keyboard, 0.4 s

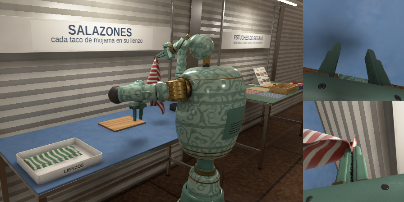R 54 120 1861, -74 42 53, -30 -90 30, 2. L -77 505 1571, -1 100 0, 69 0 72, 42. Base. Camera 643, 1 24 97, 100 -2 0

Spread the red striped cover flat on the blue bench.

R> x2 B -1 -27 0.1
